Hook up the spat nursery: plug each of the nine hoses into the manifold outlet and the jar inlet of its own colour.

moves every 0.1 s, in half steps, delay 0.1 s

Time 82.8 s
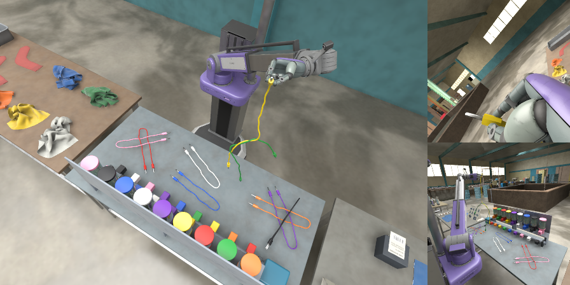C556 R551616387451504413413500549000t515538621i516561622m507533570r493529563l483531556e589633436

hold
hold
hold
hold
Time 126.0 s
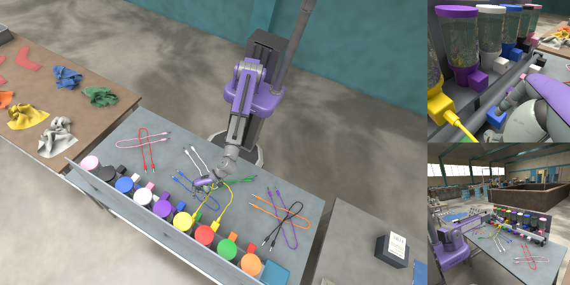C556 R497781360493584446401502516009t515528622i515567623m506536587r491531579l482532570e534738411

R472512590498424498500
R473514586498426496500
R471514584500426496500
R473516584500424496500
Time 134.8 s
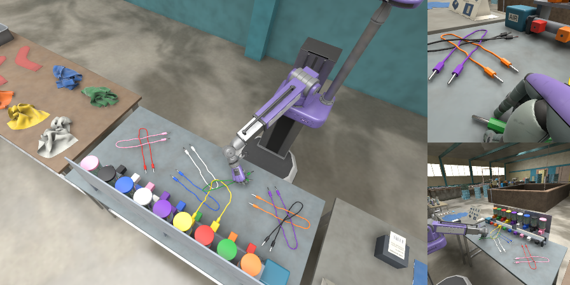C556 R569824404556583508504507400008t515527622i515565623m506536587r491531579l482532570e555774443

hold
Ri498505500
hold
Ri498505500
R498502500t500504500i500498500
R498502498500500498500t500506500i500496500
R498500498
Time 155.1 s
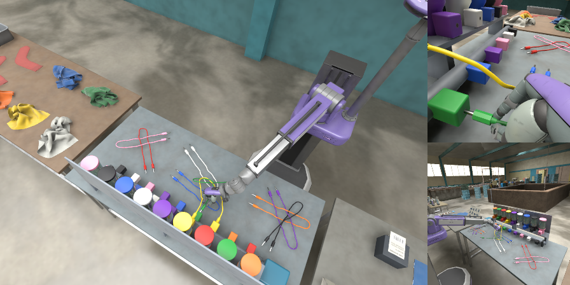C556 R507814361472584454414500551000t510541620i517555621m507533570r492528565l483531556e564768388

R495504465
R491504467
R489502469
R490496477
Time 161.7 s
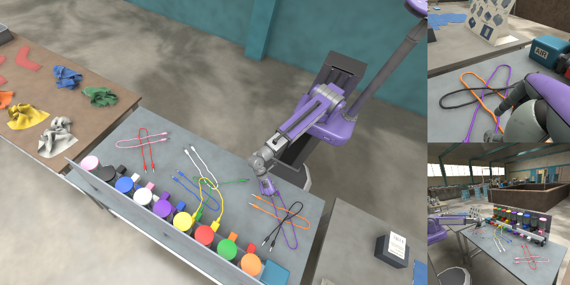C556 R603801378554583513514506401009t515527622i515567623m506537587r492531578l482532570e588754414

hold
hold
hold
B500497500
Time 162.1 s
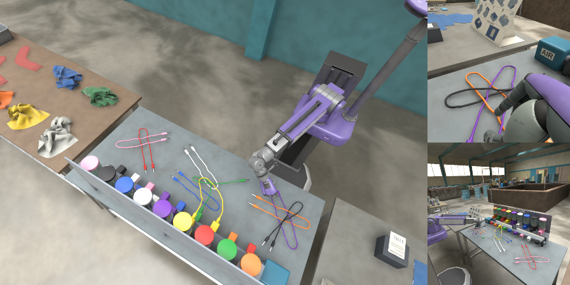C556 R604802378554583514517506402009t515527622i515567623m506537587r492531578l482532570e588754414

B501487500
R498498502 B503474500
B504461500
B505450500
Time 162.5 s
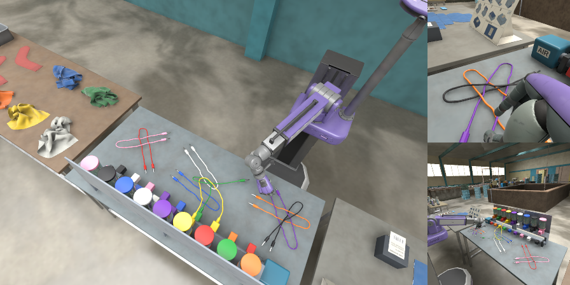C556 R597801381554583515516507402009t515527622i515567623m506537587r492531578l482532570e583754416

B506443500
B507439500
B507438500
B506441500
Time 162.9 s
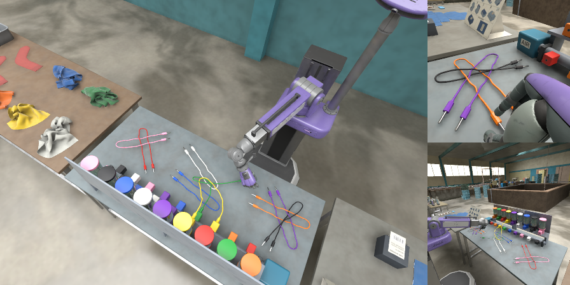C556 R574801392554583515517506402009t515527622i515567623m506537587r492531578l482532570e561754426

B505447500
B504456500
B504468500
B502481500
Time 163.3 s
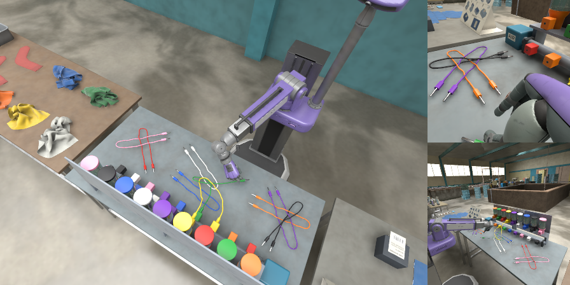C556 R555801401554583514516506402009t515527622i515567623m506537587r492531578l482532570e540754436

hold
hold
hold
hold
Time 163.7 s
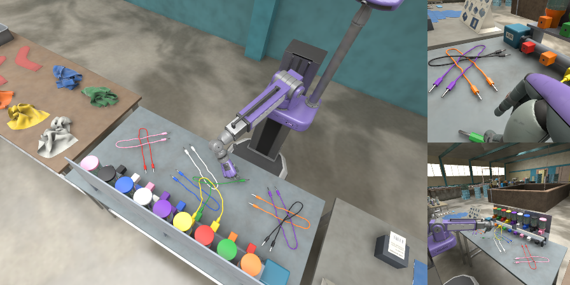C556 R553801402554583514517506402009t515527622i515567623m506537587r492531578l482532570e536754438

hold
R504508502
R512522503
R520544504500498500500
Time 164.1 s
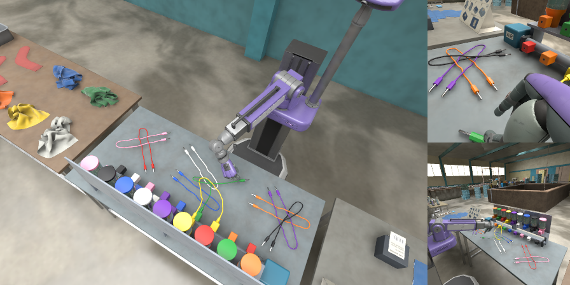C556 R553803402554583514517506402009t515527622i515567623m506537587r492531578l482532570e536755438

R526560506
R530570506500498500500
R530572506500498500500
R524562504
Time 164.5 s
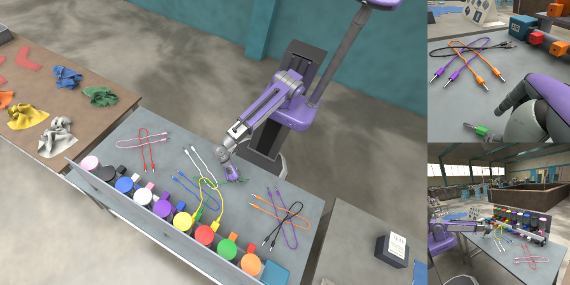C556 R558815403554583515518506402009t515527622i515567623m506537587r492531578l482532570e540764438

R516548503
R508532503
R504518502
hold
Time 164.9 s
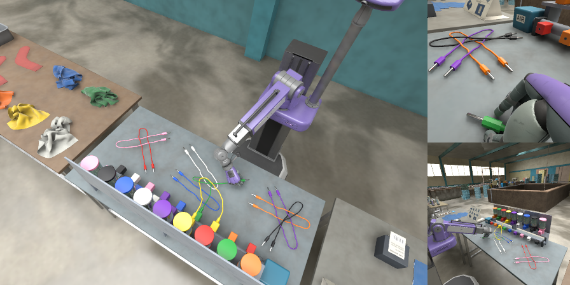C556 R561824403554583516518507402009t515527622i515567623m506537587r492531578l482532570e543772438

hold
R500502502502500498500i500498500
Rt500504500i501494499
hold
R502500502500500502500t500504500i500496499
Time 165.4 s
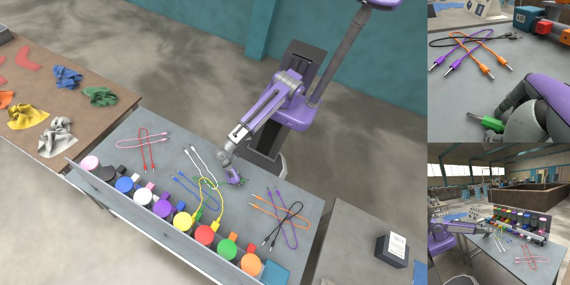C556 R561824403555582516518507402008t515528622i515566623m506537587r492531578l482532570e542773438

R500500502500500500500t500504500i500501500
hold
Rt500504500i499508501
R500500502500500502500t500504500
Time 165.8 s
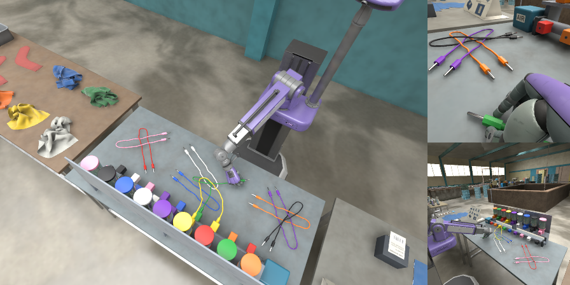C556 R561824403555582516518507402002t515533622i516562622m506537587r492531578l482532570e542773438

Rt500504500
R500500500500500498500t500504500
Rt499500500
Rt500507497i500495499m500499498r500500498l501500499
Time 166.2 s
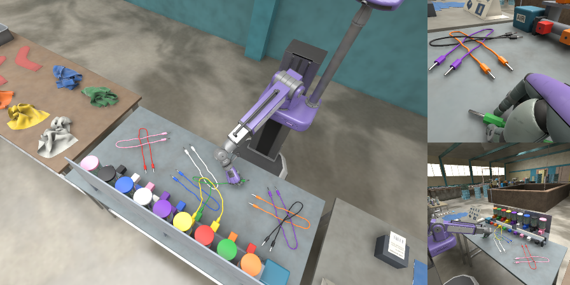C556 R561824404554582516518506402000t515537622i516566622m506537587r492531578l482532570e542773438

Rt502516493i502486497m501498496r500499496l501499496
Rt503521490i503479494m501498496
Ri503479494m500498496r500499496l502499496
Rm500498496r500499496l502500496
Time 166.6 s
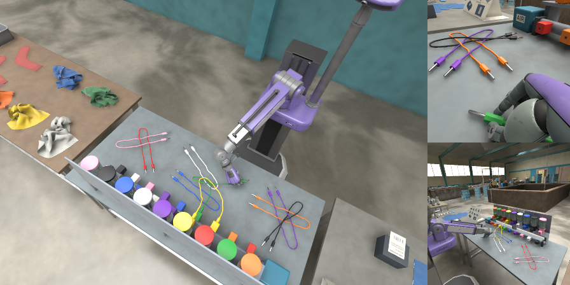C556 R561824403555582516518506402000t515540621i516565622m506536584r492531576l482532567e542773438

R500496502t504527485i505470488m500498496r500499496l501500496
R500488502t504529483i505468487m500498496r500499496l501499496
R500472500502502500500t504527486i505471489m500499496r500499496l500499496
R498454496500506500500t503519491i503479494m500499496r500499496l500500496
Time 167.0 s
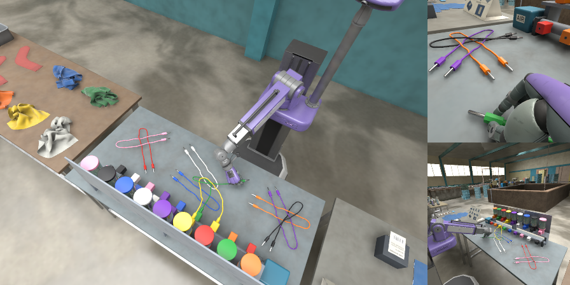C556 R561824403555582516518506402000t515540620i516564622m506534581r492530571l484531562e542773438

R493436487500514502500t502512495i501487497m501499496r500499496l500500497
R486418477498526502500m501499496r500499496l500500498
R479408464498538502500m500499496r500500496l500500498
R474402452498550502500t503514494i502484496m500499496
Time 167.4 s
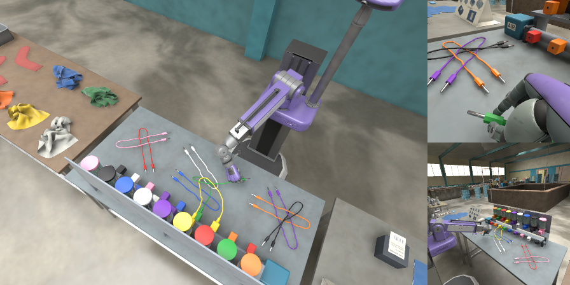C556 R560812401556582511509507401000t515540621i516564623m507533577r492528567l483530558e544762439

R473404440498558502500t503518492i502481494m500499496r500500497l501501500
R474410430498564502500t503521489i503477492m500500496r500501498
R474420422498568502500t504525487i504474491
R475428418498570504500t505528485i505471489m500500498l500500501
